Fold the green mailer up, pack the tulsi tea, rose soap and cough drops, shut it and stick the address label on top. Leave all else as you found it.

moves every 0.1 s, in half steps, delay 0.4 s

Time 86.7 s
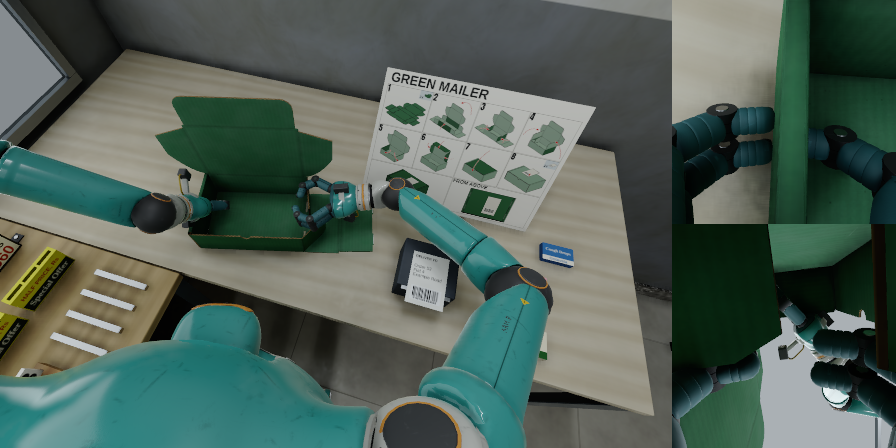C562 R474654347403523503496493400031t500477628i512525630m488524630e569620286 L419671356506581558600496496006t500510626i512487630m488487630e360573316

Li500501500
hold
hold
R501526498
R504518498t500495504i500503503m500504503 Lm500502499
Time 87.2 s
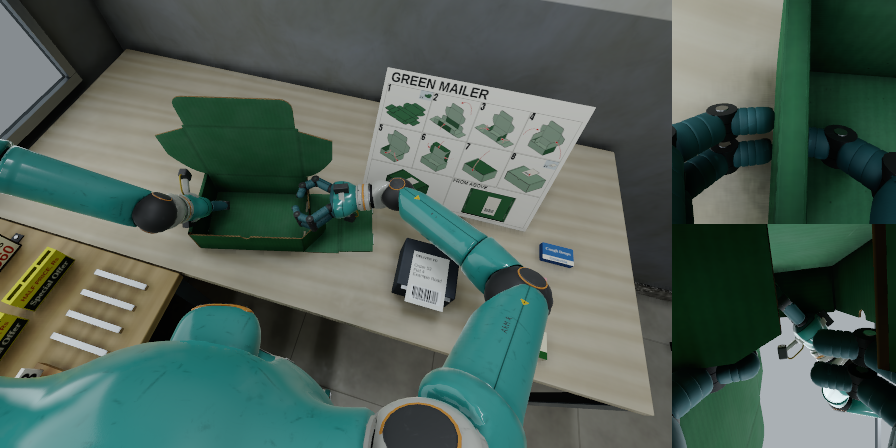C562 R474654347403523503496493400031t500477628i512525630m488524630e569620286 L419671356505582557600496496007t500511628i512487630m488487630e360573317

R506504499496502505500t500489509i500509507m500510507
R508488499t500485510i500510507m500514509
R512468501i500511506
R516456502502498501500t500495501i500500495m500499494
R526472502517484490500t500514492i500491493m500490492
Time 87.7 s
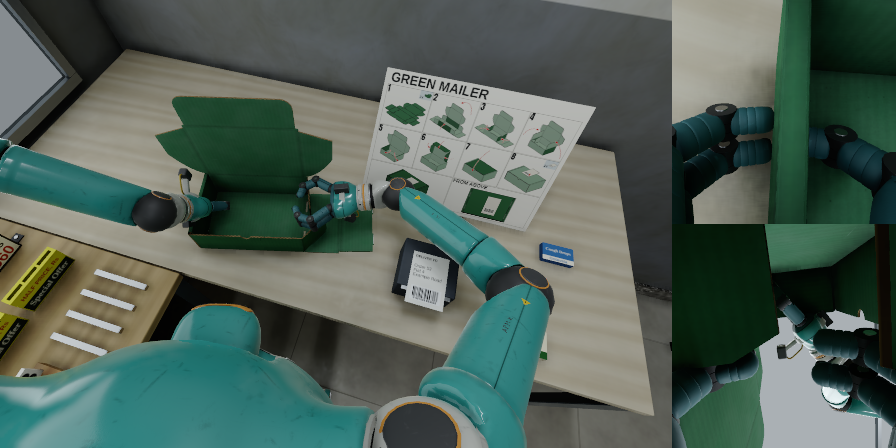C562 R474654347403523503496493400034t500475630i512526632m488526632e569619286 L419671356505582556600496496007t500511628i512487630m488487630e360573317

R536494502533470479500t500515491m500489492 L498532503
R542506501538464476500t500511493i500491497m500491497
R542508501539462474500t500502497i500494499m500494499
R542508501540462473500i500495499m500495500
R540506503542464474500t500502500i500497500
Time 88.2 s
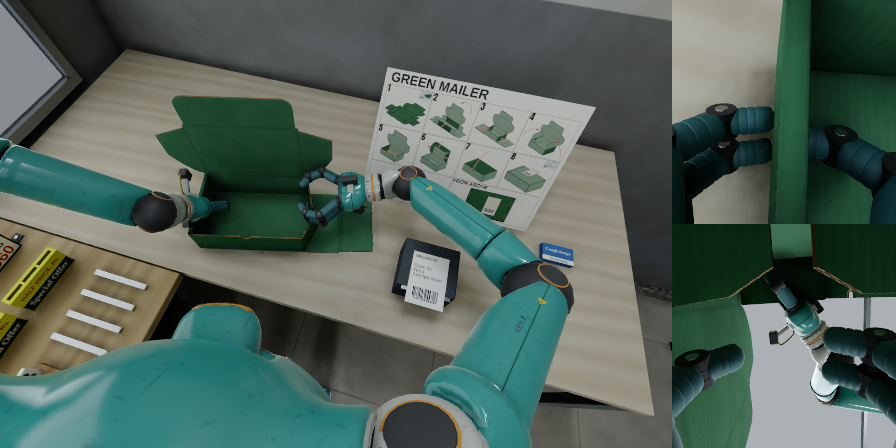C562 R480647347404527498503502400043t500470635i512530632m488530632e573614285 L419671356505582557600496496007t500511628i512487630m488486630e360573317

R542506501542464474500
R542506501540464473500
R540506500540464473500
R540506500540464473500
R540508500540464473500
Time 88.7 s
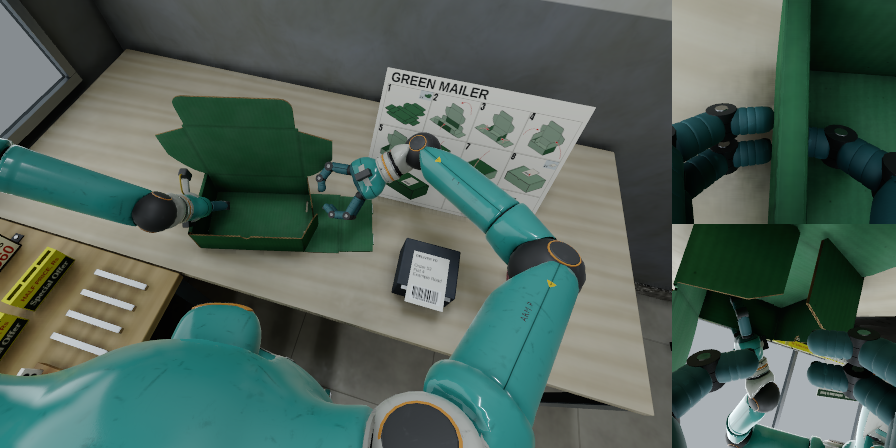C562 R491648346417553482540534415028t500476630i512522631m488522631e573605291 L419671356505582557600496496007t500511628i512487630m488486630e360573316

R540508500540464473500
R540508497540462473500
R538508499540462473500
R536514499540464473500e519470482
R533522499538468473500
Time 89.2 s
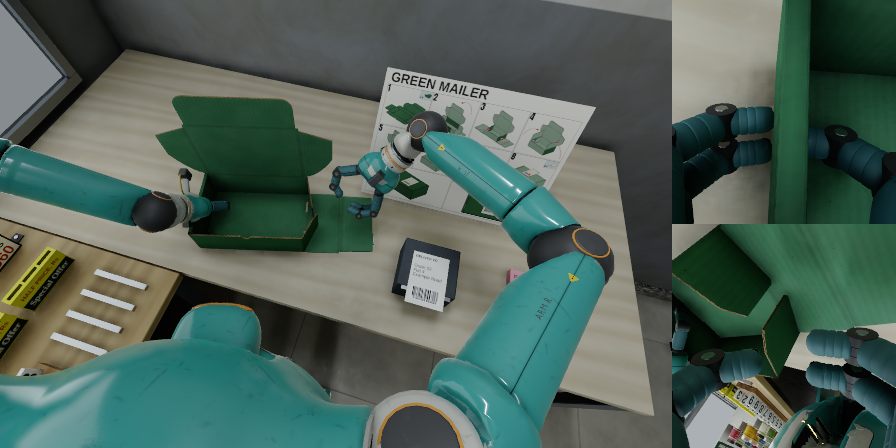C562 R503650345441579484575546452026t500478629i512521631m488521631e575595291 L419671356505582557600496496007t500511628i512487630m488486630e360573316

R532544501522480477500
R532570501506492479500
R529584501500498480500
R523580502499502482500
R513552502498502489500
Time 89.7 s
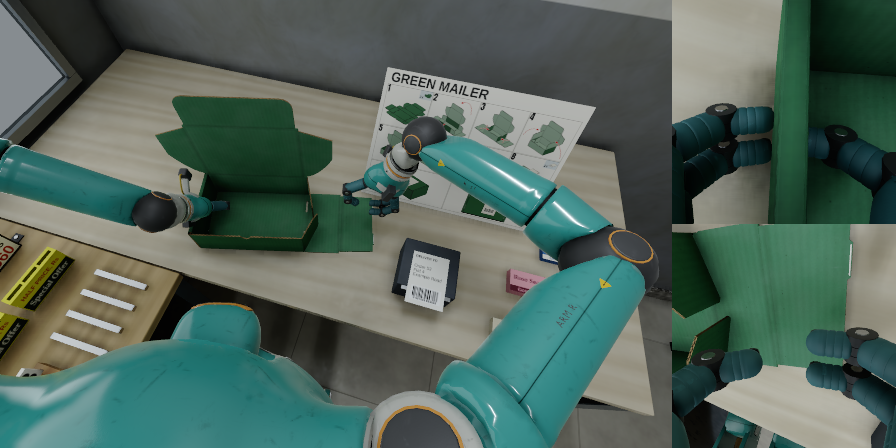C562 R514653344467594501594533495026t500478629i512521631m488521631e580588287 L419671356505582557600496496007t500511628i512487630m488486630e360573316

hold
R500504503
hold
hold
hold
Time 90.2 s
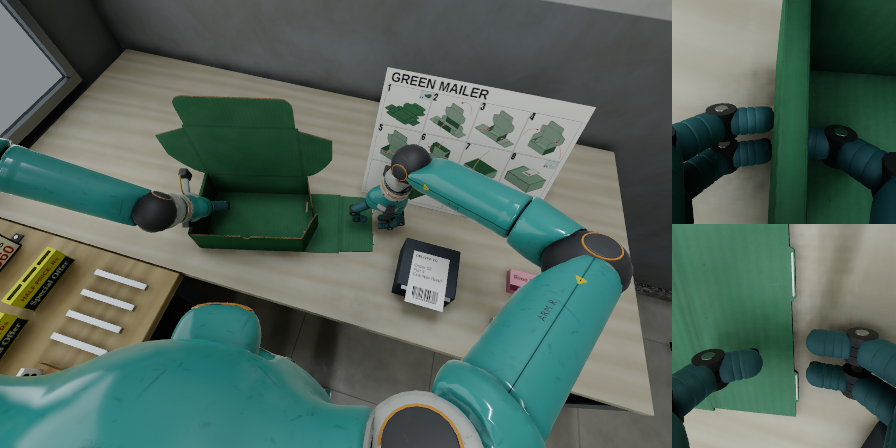C562 R520670344480598501598520497026t500478629i512521631m488521631e578594288 L419671356506582557600496496007t500511628i512487630m488486630e360573316

R499504504
R500504507
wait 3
R468476486501500516500
R435454469501500533500
R422448464500500540500
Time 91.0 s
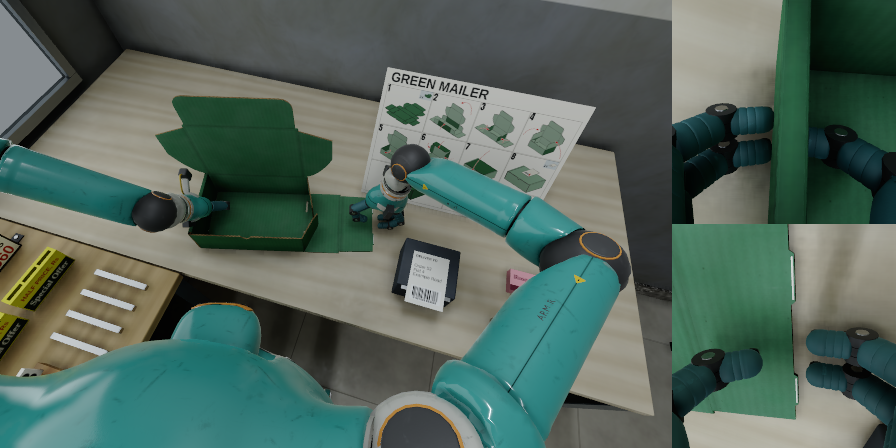C562 R520670344480598501598520497026t500478629i512521631m488521631e578594288 L419671356505582557600496496007t500511628i512487630m488486630e360573316

R418456469500500540500
R415474477501500533500
R415490487500500523500
R418498499500500517500e475520526
R424502511499500512500
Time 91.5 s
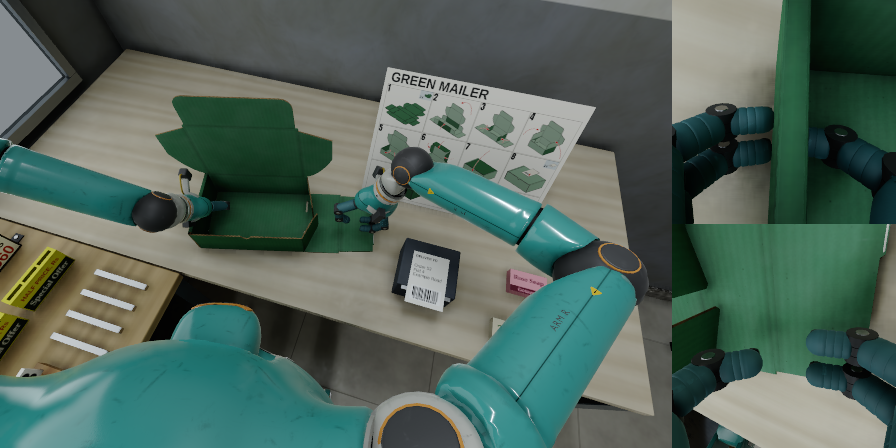C562 R506661338459591502591541497026t500478629i512521631m488521631e581593285 L419671356505582557600496496007t500511628i512487630m488486630e360573316

R433506520
R439508525500500503500
R440508520
R438504509
R441502496
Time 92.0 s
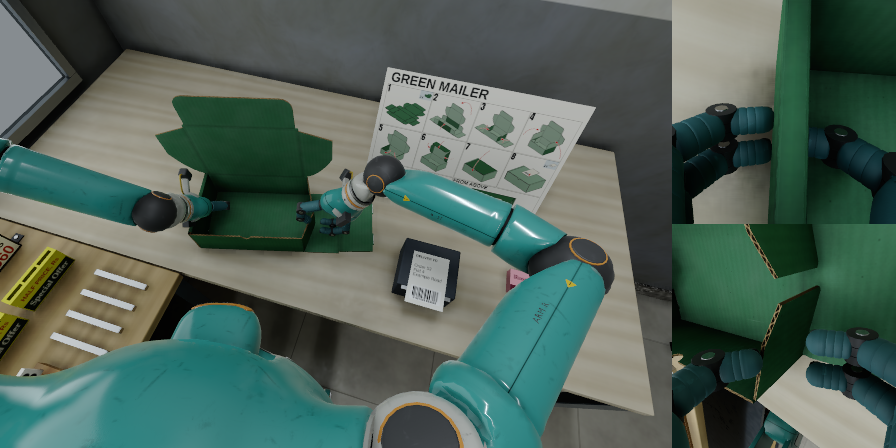C562 R484658336443582502582557497026t500478629i512521631m488521631e576598289 L419671356505582556600496496007t500511628i512487630m488486630e360573316

R445504484
R458502479
R473502480
R484502485
R492502491
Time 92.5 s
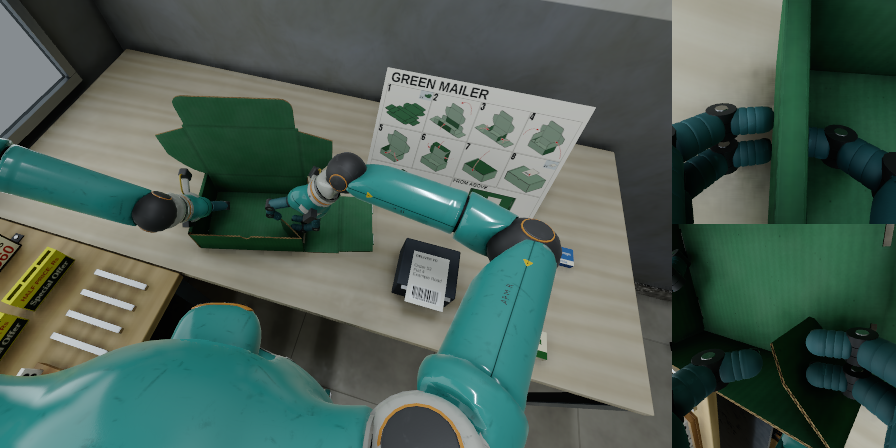C562 R467659337443582502582557497026t500478629i512521631m488521631e565602298 L419671356506582557600496496007t500511628i512487630m488486630e360573316

R495502496m500499500
R500504503
R511504516
R525502526
R543502532
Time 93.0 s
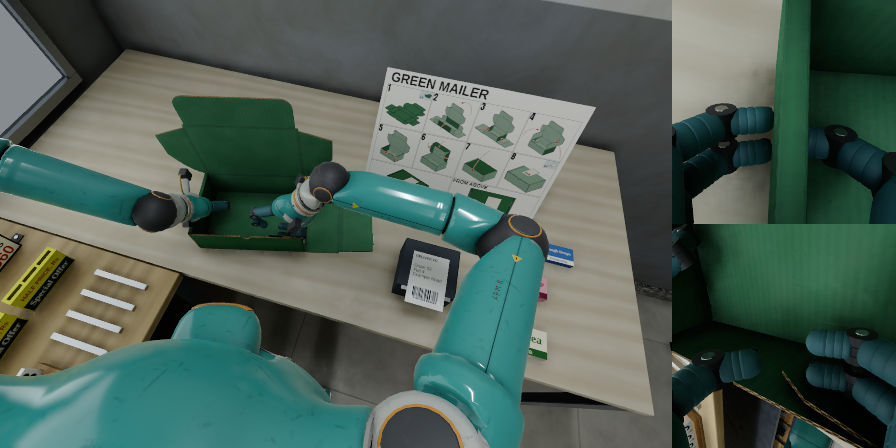C562 R461658333443582503582557497026t500478630i512521631m488521631e562603300 L419671356506582556600496496007t500511628i512487630m488486630e360573316

R556502532
R564496521
R566492512503502500500
R551494525516510499500m500501500
R531496548528522499500
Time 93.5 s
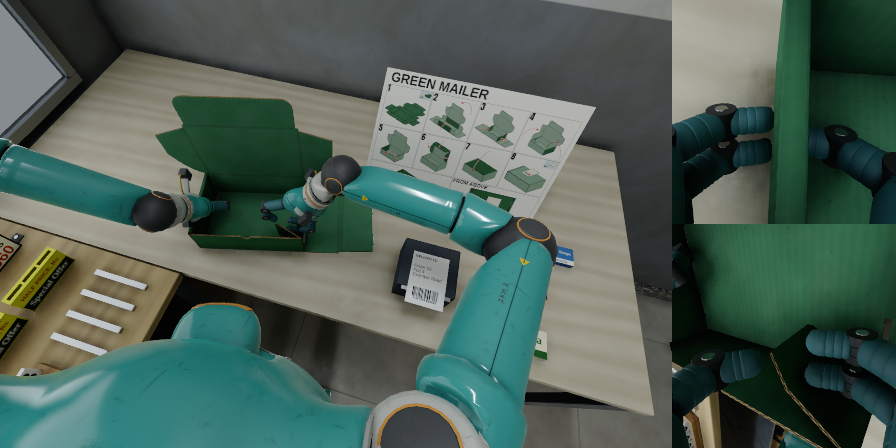C562 R468659337443582502582557497026t500478630i512521631m488520631e564603298 L419671356505582556600496496007t500511628i512487630m488486630e360573316

R523498557536526499500
R521500556538526499500
R511506546531522498500
R495514534523516500500
R471514516513508500500e480526510
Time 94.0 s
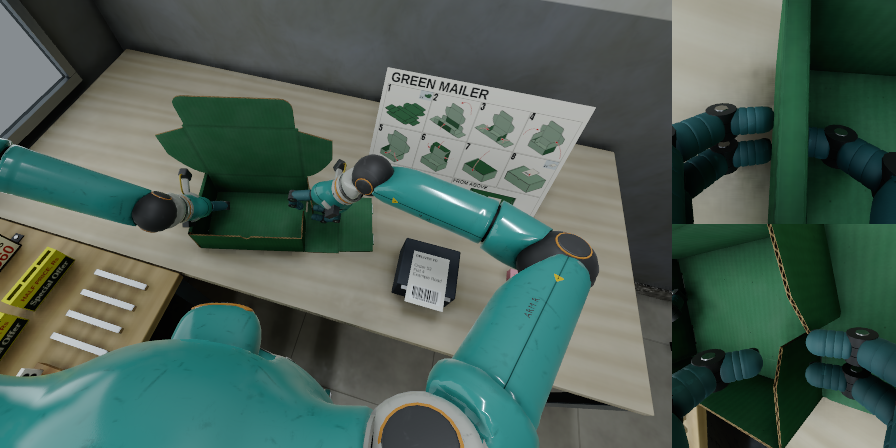C562 R481657346445581521582557497026t500478630i512521631m488521631e574600291 L419671356506582556600496496007t500511628i512487630m488486630e360573316

R450510500504504501500e470526520
R439504502504504501500e461532526
R438504509508506499500e454538525
R444502521513510500500e452538521
R454502528514512501500
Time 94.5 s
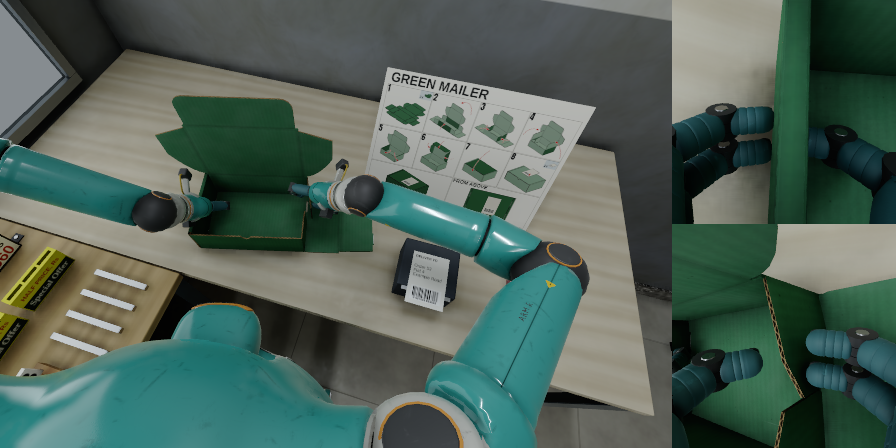C562 R479658354450574546582557498026t500478630i512521631m488521631e573605290 L419671356506582556600496496007t500511628i512487630m488486630e360573316

R467504528511508498500
R479502524508504499500
R490502520
R495504514502502501500i500499499
R496504509
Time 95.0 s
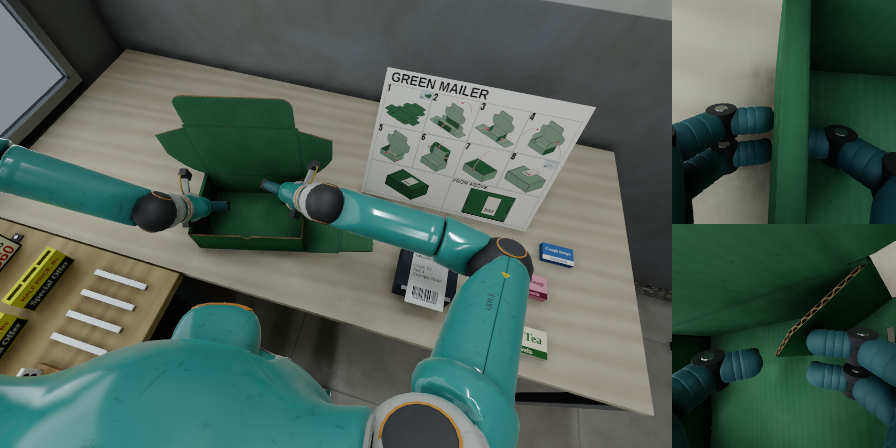C562 R465658358454569556582557497026t500478630i512522631m488522631e562614296 L419671356506582557600496496007t500511628i512487630m488486630e360573316

R500504503
R512502491496496499500i500499500
R525502476490494500500
R539502471484490501500
R552502474482488501500
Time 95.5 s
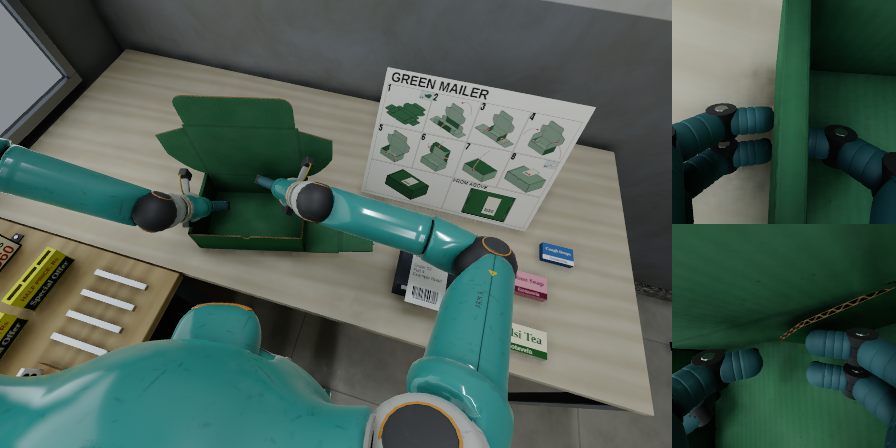C562 R462658361455567559582557497026t500478630i512521630m488522631e557617297 L419671356506582556600496496007t500511628i512487630m488486630e360573316

R562494484487490500500
R565488493491492498500i500501501
R569484491484488495500
R576484485473484492500i500501500
R585492483468484486500
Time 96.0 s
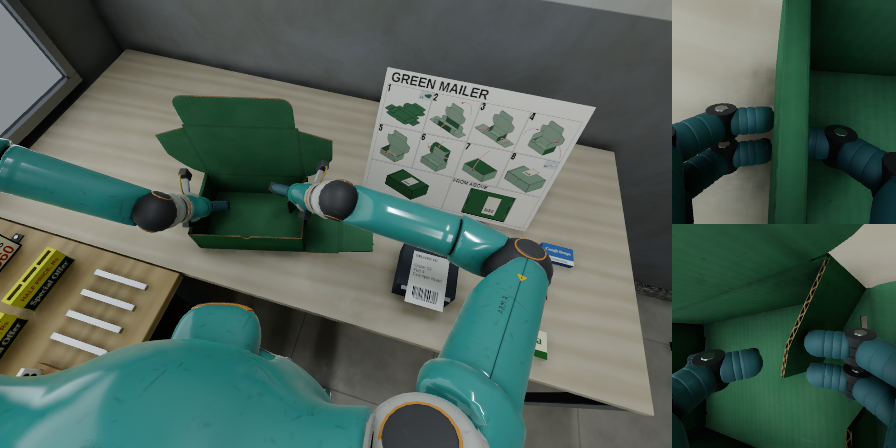C562 R472658354451572548582557497025t500478630i512520630m488522631e566611294 L419671356506582556600496496007t500511628i512487630m488486630e360573316

R589504484468484479500
R592514484469486475500e511460496
R594522485470488473500
R590534487474490471500
R580546490479492472500
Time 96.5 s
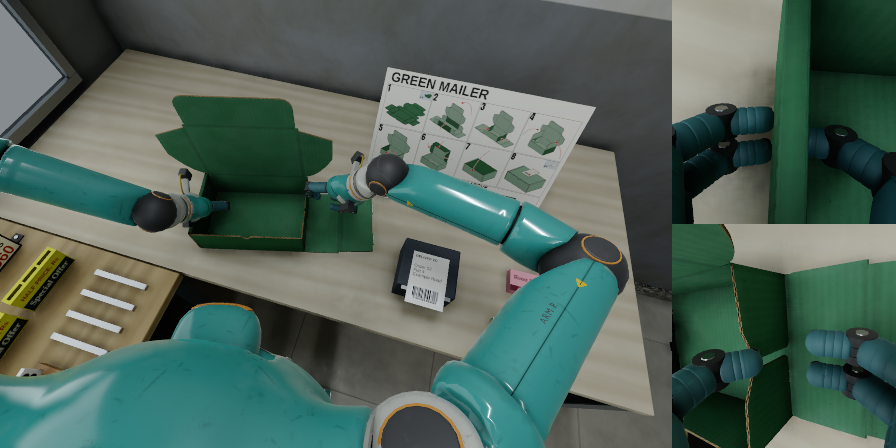C562 R493655349453584527587550496026t500478630i512521630m488522631e578595288 L419671356505582557600496496007t500511628i512487630m488486630e360573316

R556558495485494476500
R534562501494498481500
R516544502498500489500
hold
hold
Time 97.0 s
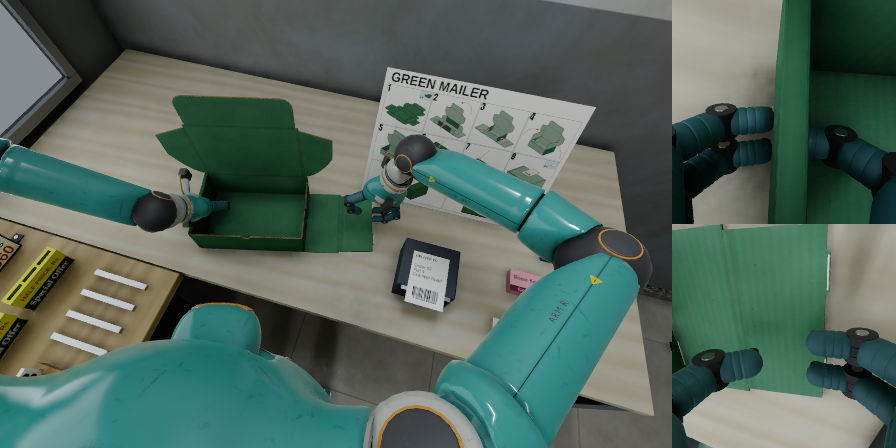C562 R517663344474597502597526497026t500478630i512521630m488522631e579589287 L419671356506582556600496496007t500511628i512487630m488486630e360573316

hold
hold
R496518505
R491532506500500503500
R486526505499500504500
R482510507499500504500
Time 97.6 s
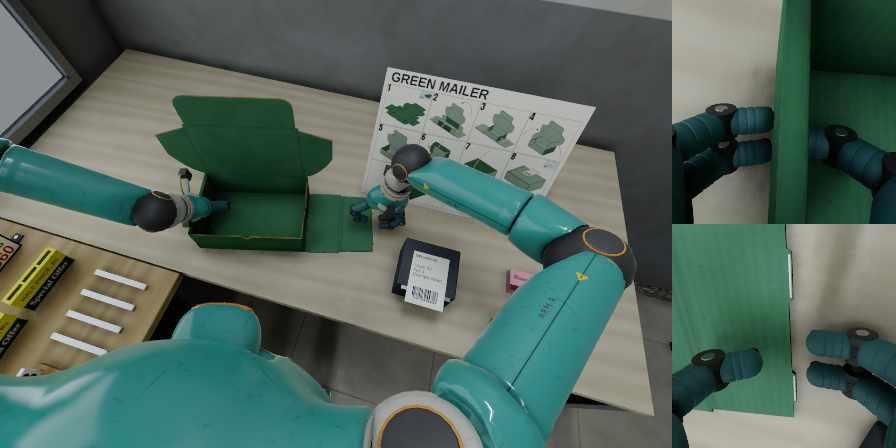C562 R521670344481598501598519497026t500478630i512521630m488522631e578592289 L419671356506582557600496496007t500511628i512487630m488486630e360573316

R480506503i500500501
R483504502500500503500
R489498502m500500502
R490492503i500499501
R490486503
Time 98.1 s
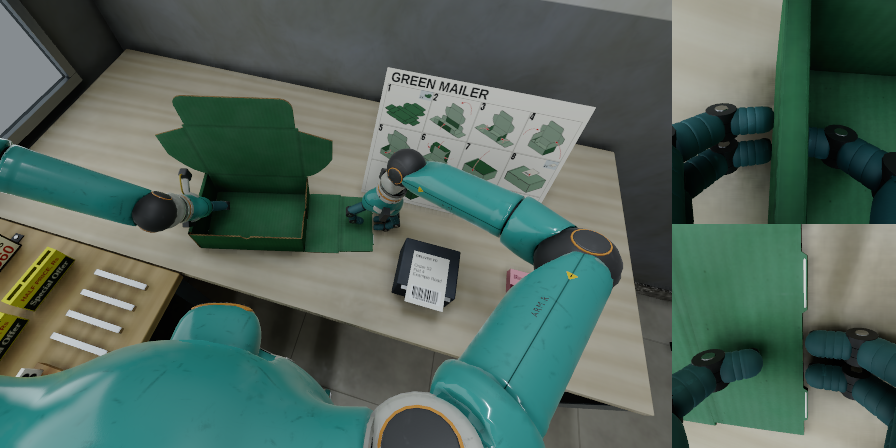C562 R518674345479598501598521497025t500478630i512521630m488521629e576595290 L419671356506582557600496496007t500511628i512487630m488486630e360573316

R490480503i500497499m500497499
R488476503i500496499m500495499
R485472504i500495498m500495498
R480470503i500494498m500494498
R478472503i500493497m500493497
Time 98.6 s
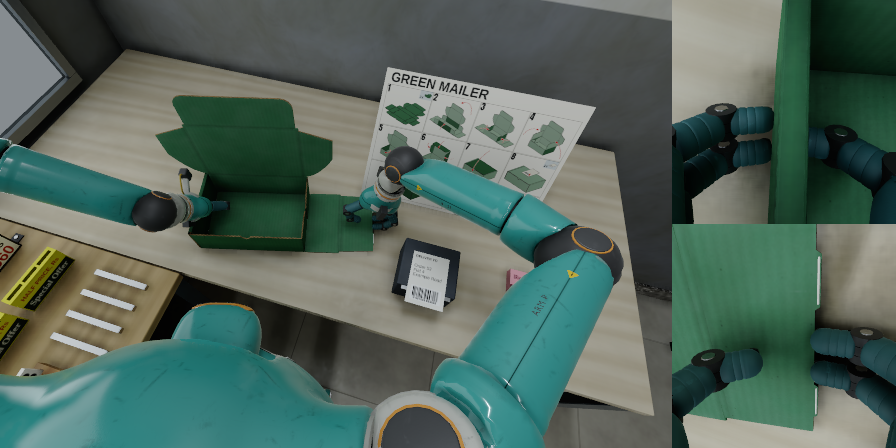C562 R516671345478598501598522497029t500478630i512524632m488524632e576594290 L419671356506582556600496496007t500511628i512487630m488486630e360573316

R475472504i500493497m500492497
R470472503i500492497m500492497
R466476502m500492497
R465482504i500493498
R466488502m500494499
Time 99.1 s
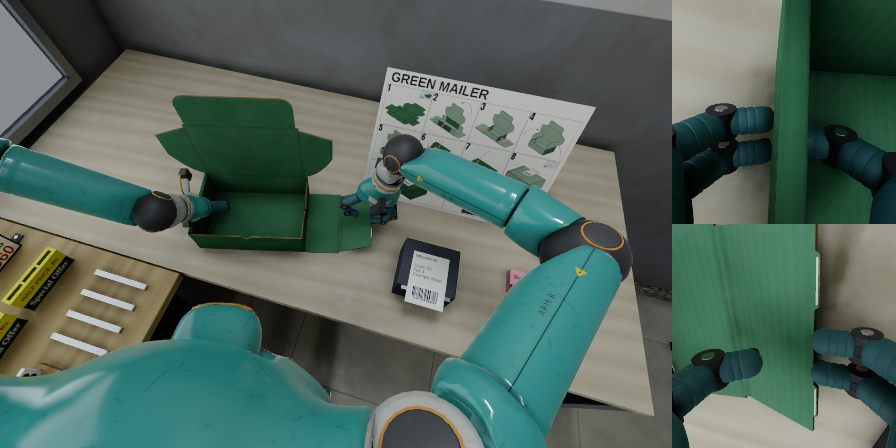C562 R514663345478598501598522497029t500478630i512524632m488524632e576591291 L419671356506582557600496496007t500511628i512487630m488486630e360573316

R476494502i500497500
R509504502499500504500i500499501m500498502e508494493
R542514501498500506500i500501502m500500502
R556530502500500510500i500503502m500503502
R553546502500500513500i500504501m500504501
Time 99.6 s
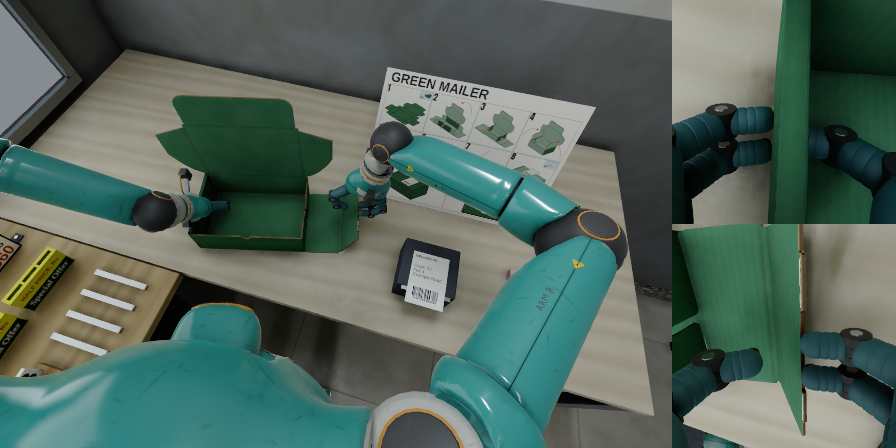C562 R507657345478598501598522497022t500478630i512517628m488517628e574588293 L419671356506582556600496496007t500511628i512487630m488486630e360573316

R540556503500500513500m500504501
R525556504500500513500
R512538504
hold
hold
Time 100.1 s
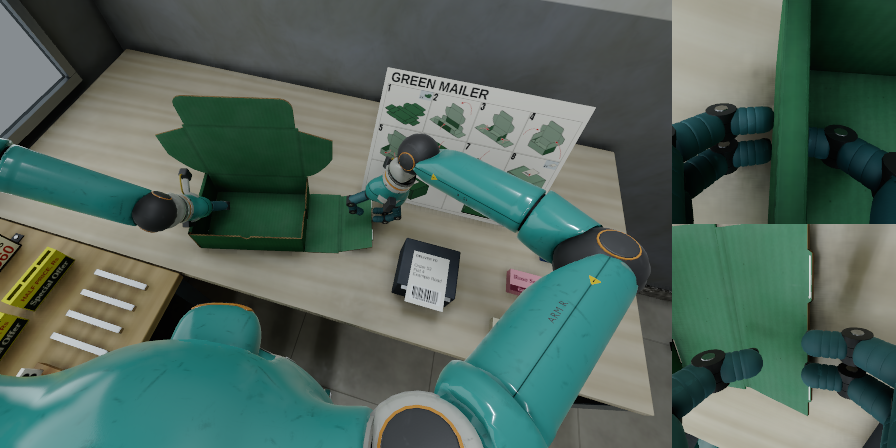C562 R518664344470595501595530497024t500478630i512519630m488519630e579590287 L419671356505582556600496496007t500511628i512487630m488486630e360573316

hold
R483508502498500506500
R469512502499500512500
R466504502500500517500
R469492505500500523500
R474482505501500528500
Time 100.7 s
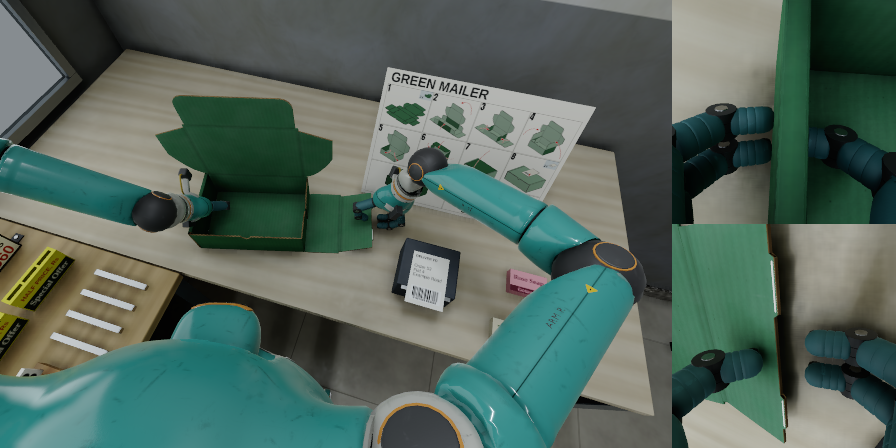C562 R520670344466594502594534497025t500478630i512521630m488520631e581594285 L419671356506582557600496496007t500511628i512487630m488486630e360573316

R476474502501500533500
R478466503501500533500
R476458505502500531500
R475448504501500526500
R473444502500500520500
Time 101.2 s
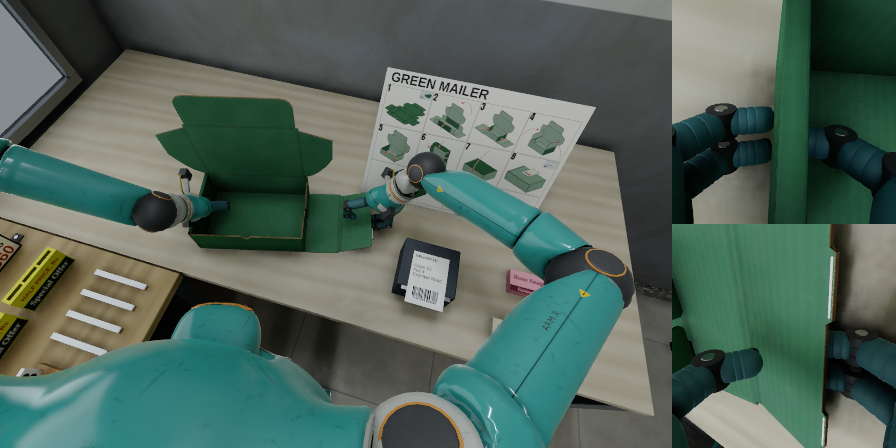C562 R511668344449586502586551497025t500478630i512521630m488521631e580598284 L419671356506582556600496496007t500511628i512487630m488486630e360573316

R470444503505504514500
R469446505507508510500t500499500i500501500m500501499
R462450504509510512500e509480494
R454456505509512514500t500498500i500502500m500501499
R444462505508510516500
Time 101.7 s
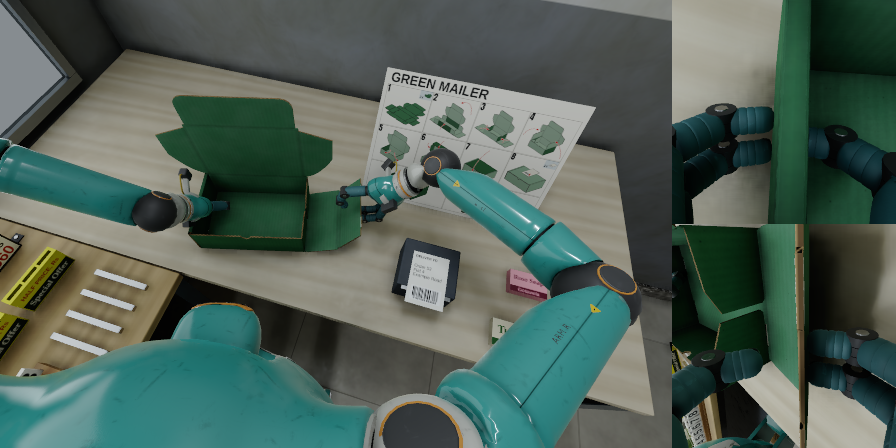C562 R504655345429571503570571498026t500478630i512521630m488521631e583600280 L419671356506582556600496496007t500511628i512487630m488486630e360573316

R434468505507508520500t500498500i500502500m500501499
R428474506504506525500
R431482506501502528500t500498500m500501500
R436490505502500531500
R445496507500500530500
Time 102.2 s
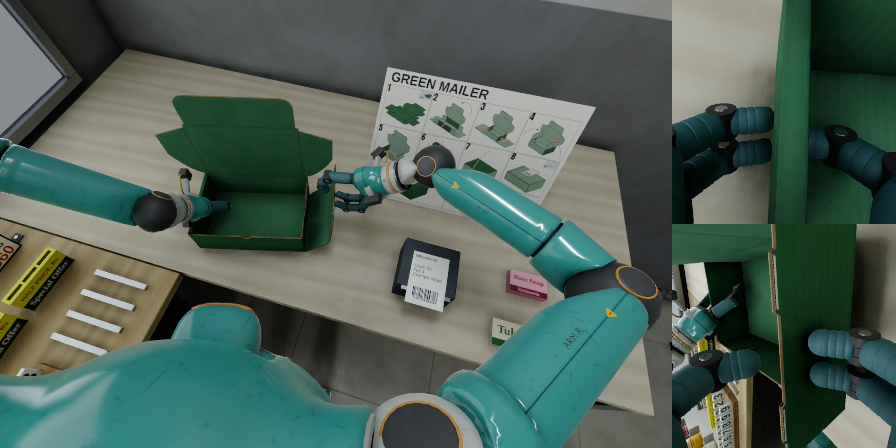C562 R492641345422561515561579498029t500477629i512523631m488524630e584596279 L419671356506582556600496496007t500511628i512487630m488486630e360573316

R468500506498500519500
R489502504500500507500m500500501
hold
hold
R510526503i500501500
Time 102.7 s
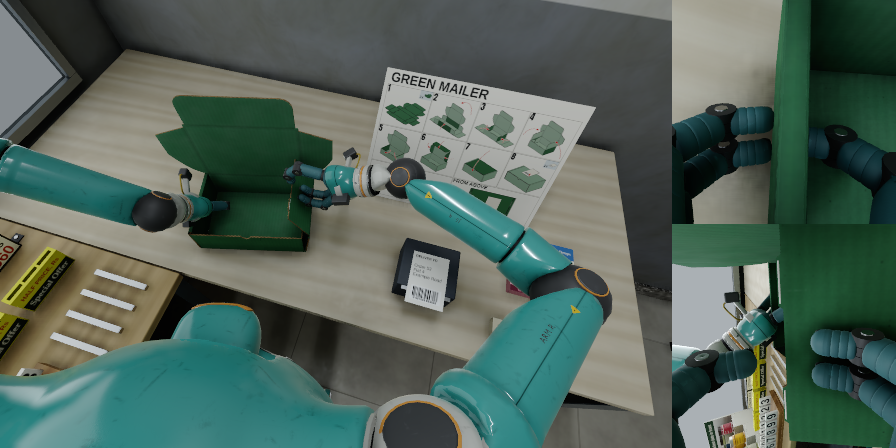C562 R474636346410538518539592499033t500475629i512524631m488525630e579608282 L419671356506582556600496496007t500511628i512487630m488486630e360573316

R519550502499500494500t500498500i500502500m500502501
R522554501499500484500
R520542503499500474500t500496500i500504500m500506501
R515526504497500470500m500507501
R508516503499502472500i500503500m500507501
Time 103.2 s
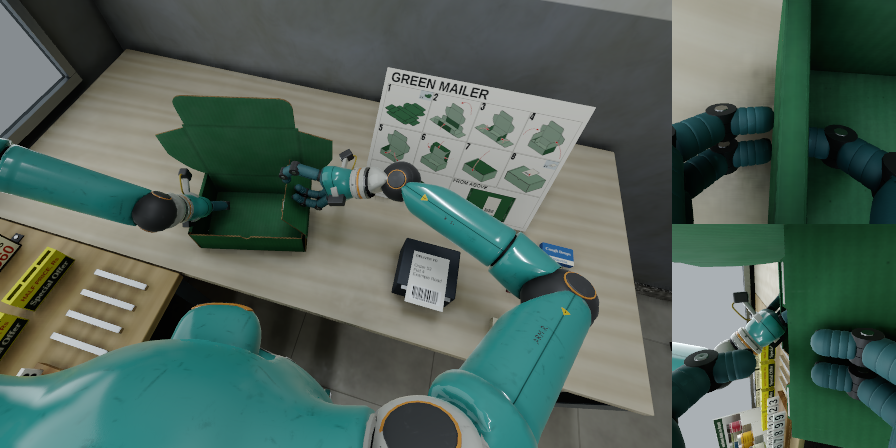C562 R474637346408536519536593499033t500474629i512524631m488524630e578611281 L419671356506582556600496496007t500511628i512487630m488486630e360573316

R502510504499502474500t500496500i500504500m500508500
R502510504498500476500t500497501i500503500m500504500
R500510503498500476500t500494503i500505502m500503502
R498508503500500477500i500503502m500500502
R498508503498500479500t500493506i500505505m500503505e486466525
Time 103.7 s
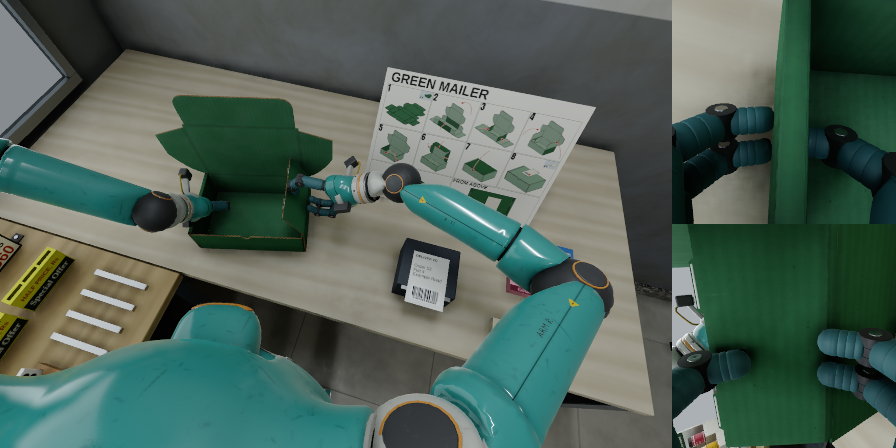C562 R478647346418554519555583498041t500470629i512528631m488530631e579604283 L419671356506582556600496496007t500511628i512487630m488486630e360573316

R496508502500500477500t500493506i500504505m500503505
R489514504501502466500t500492507i500504506m500504506
R482522507502504454500t500498501i500501502m500501502
R482528511510506450500t500501498
R486534515516508452500t500505496i500497496m500496496
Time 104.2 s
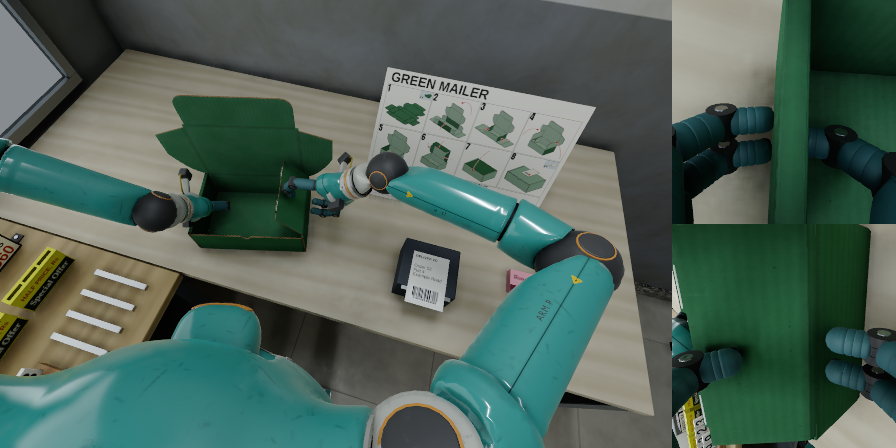C562 R479649346432571518572570497053t500464632i512534633m488535634e577594290 L419671356506582556600496496007t500511628i512487630m488486630e360573316

R491534516517510460500t500507496i500499500m500498500
R495530516517508468500t500509496i500496500m500496500
R498530516517506470500t500515495i500491500m500491500
R499528514516504475500t500508498i500494500m500494500
R500524513514504481500t500501501i500499501m500500501
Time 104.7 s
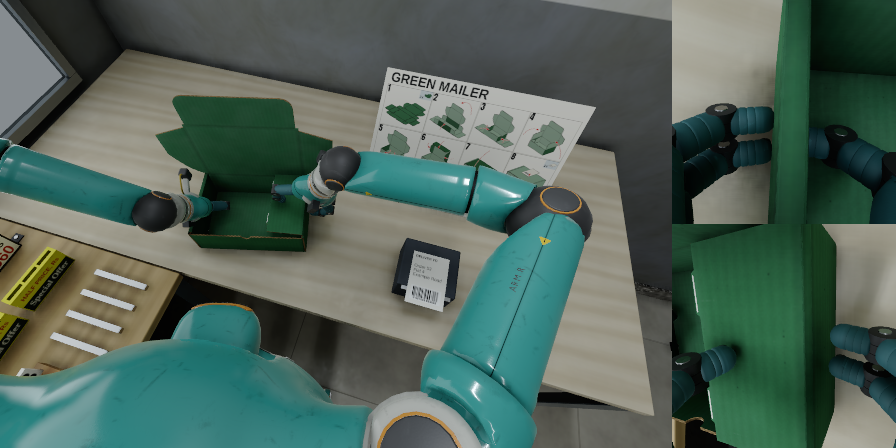C562 R476655347465590526593537498058t500461635i512536637m488537637e564587302 L419671356506582556600496496007t500511628i512487630m488486630e360573316

R502518511513502490500t500497502i500502501m500501501
R504518511512502491500t500496501
R506516509510502493500i500502499m500502499
R505514506508500493500m500501499
R506512505505500494500i500501499
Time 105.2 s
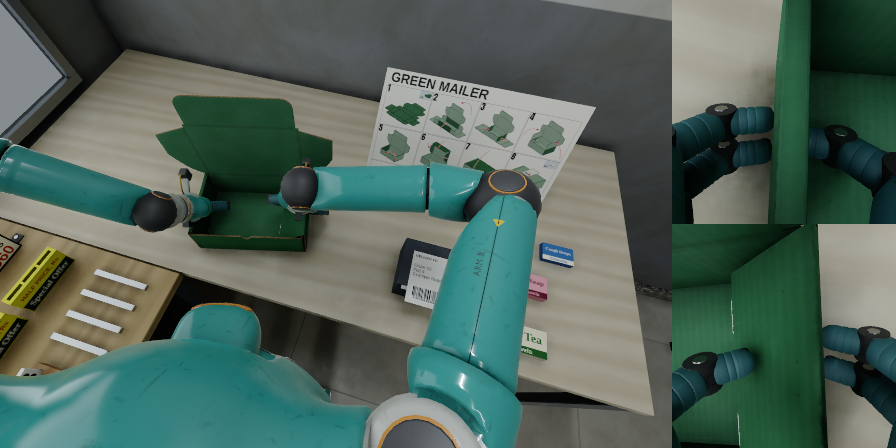C562 R476661351489590542599513497041t500473630i512530637m488531637e553589309 L419671356506582556600496496007t500511628i512487630m488486630e360573316

R506510505t500501499m500500499
R505510504500500497500
R505510504
R505510504500500497500t500501500
R506508505500500500500
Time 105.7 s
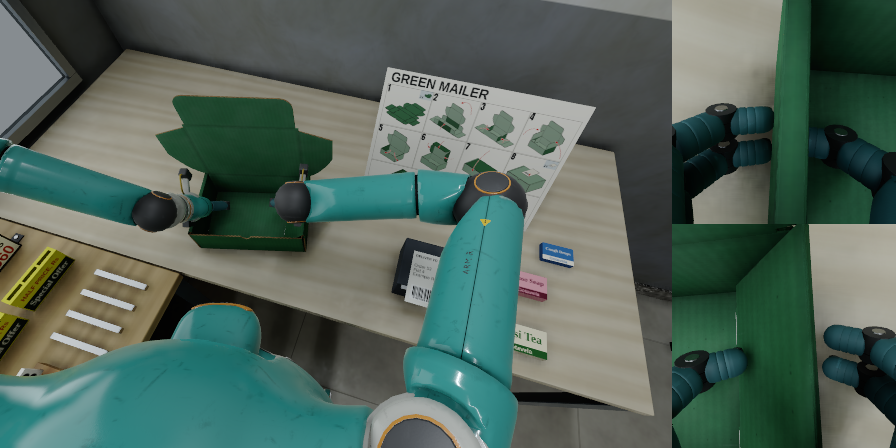C562 R478664352495586550600507497047t500468631i512533637m488533637e551591310 L419671356506582556600496496007t500511628i512487630m488486630e360573316

R506506505500500503500
R508504503499500504500
R508504503498500506500
R505504504500500507500
R504504505500500510500t500503499i500499499
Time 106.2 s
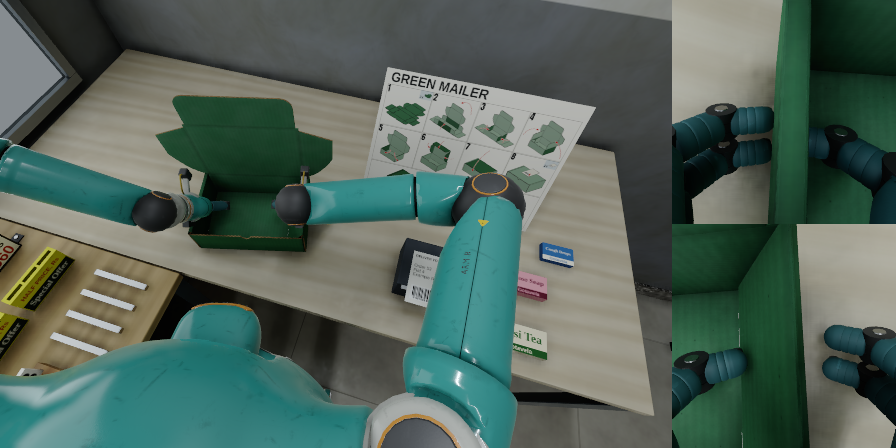C562 R479666352497586550600506497047t500468631i512533636m488533636e551592309 L419671356506582556600496496007t500511628i512487630m488486630e360573316

R504502505501500516500m500499500
R502502504501500518500t500504499i500498500
R503502502500500520500i500498500m500498500
R503502502500500517500t500504498m500498499e525502484
R502500504499500512500t500505498i500498499m500498499
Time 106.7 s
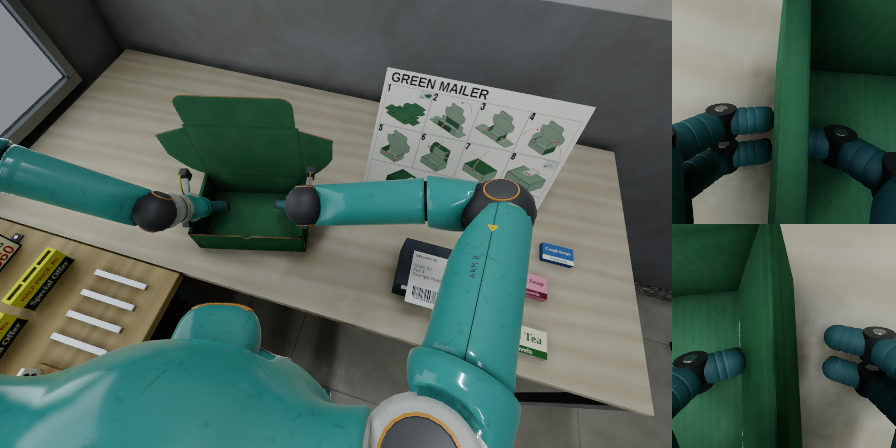C562 R480666352491586550599512497048t500468631i512533636m488533636e555593307 L419671356506582556600496496007t500511628i512487630m488486630e360573316

R500502503i500498499m500498499
Rt500505498i500498499m500498499
Rt500508496i500494493m500494493
R502502504500500500500t500508496m500494493
Rt500508497
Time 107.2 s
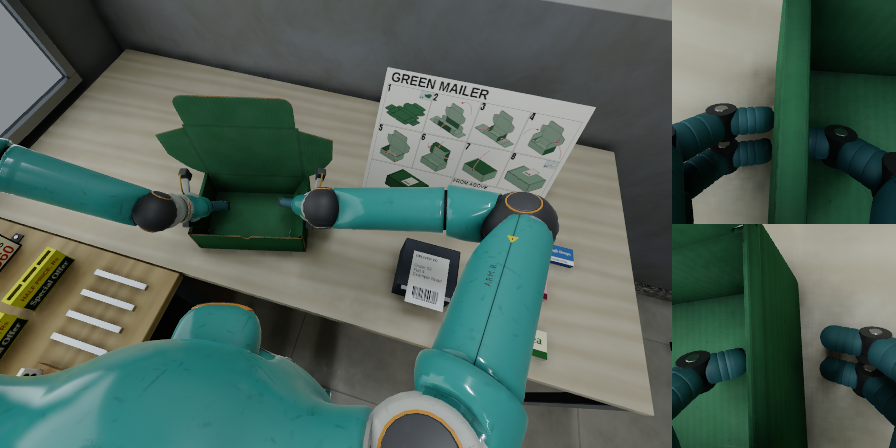C562 R480666352478583551596527497044t500470630i512530636m488531636e561594303 L419671356506582557600496496007t500511628i512487630m488486630e360573316

Rt500512497i500494498m500494498
R505502504499500504500t500512496
R505502504500500510500i500495499m500495499
R509502504500502513500t500511495i500496499m500495499
R509502504500502513500t500511495i500495499m500495499
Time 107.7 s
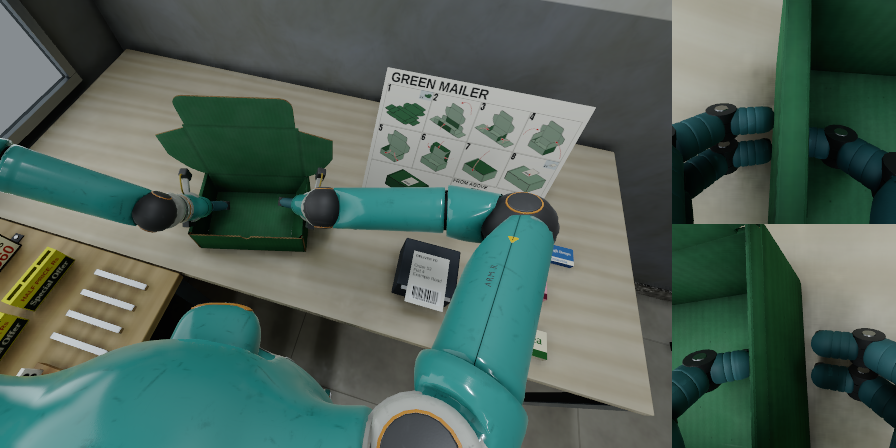C562 R479666352478583551596527497033t500474629i512524629m488524629e561594303 L419671356506582556600496496007t500511628i512487630m488486630e360573316

R509502504500500510500t500512495i500495499m500495499
Rt500513494i500495499m500493498
Rt500514493i500496499m500492498
Rt500515492i500496499m500491497
Rt500515491i500495499m500490497
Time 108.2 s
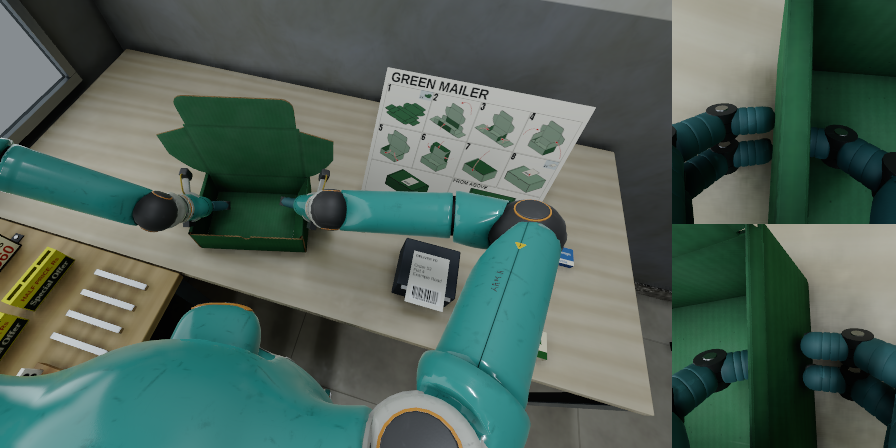C562 R479666352471581551593535497021t500480629i512517627m488519628e564596301 L419671356506582556600496496007t500511628i512487630m488487630e360573317

Rt500515490
Rt500516490i500494498m500489496
hold
Rt500517489
R505502506498502506500
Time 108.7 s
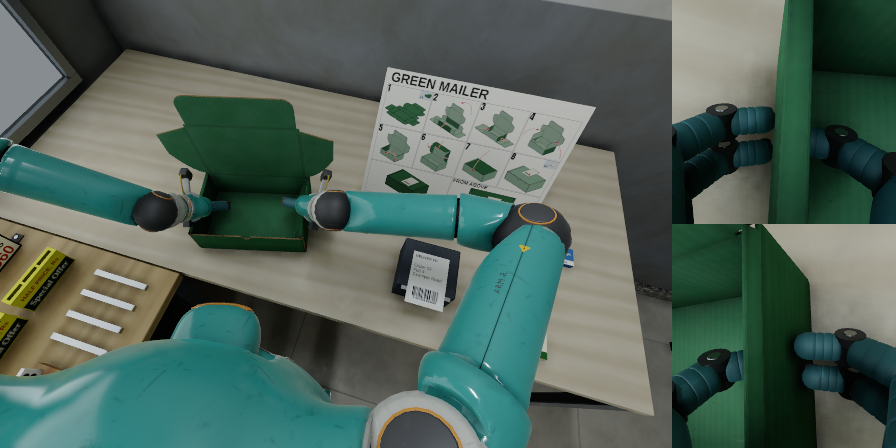C562 R479665352469580551593537498018t500481630i512514627m488519629e565596300 L419671356506582556600496496007t500511628i512487630m488487630e360573317

R505502506499502512500
R505500506500502517500t500518488i500493497m500488495
R505500506501502518500
R505500506501502516500t500519486m500487495
hold
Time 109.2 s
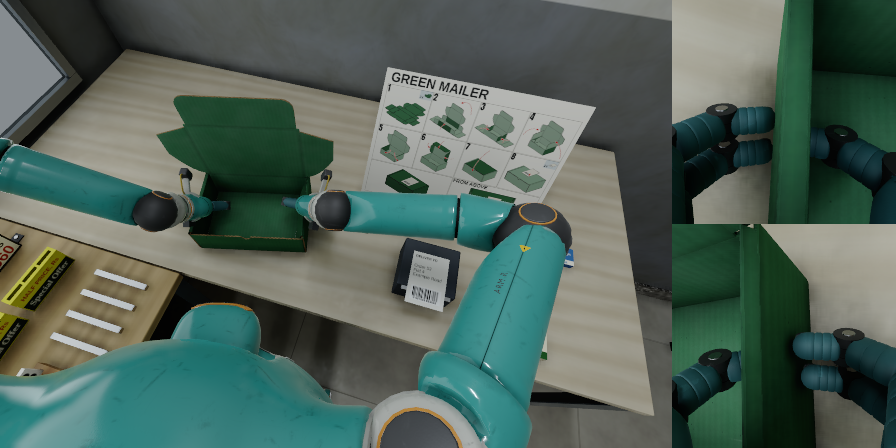C562 R479666352469580551593538498017t500482630i512513627m488518629e565596300 L419671356506582556600496496007t500511628i512487630m488487630e360573317

Rt500520484m500486495
hold
hold
R501504506496502492500m500487496
R501508506494502481500t500517487i500497499m500490497
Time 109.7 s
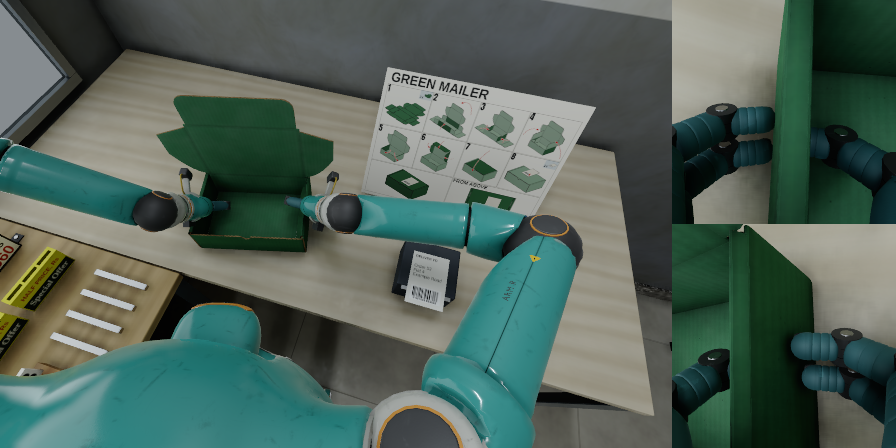C562 R479665352461576551588547498017t500481631i512512627m488518628e569598296 L419671356506582556600496496007t500511628i512487630m488487630e360573317

R499514504492502477500t500514489i500498500m500492498e466480532
R499518504492500474500t500512492i500499501m500494499
R499522504490500473500t500510493i500500501
R498524503490500473500t500508495i500499501m500496500
R499526502490500473500t500506498
R499524502492500474500t500504499
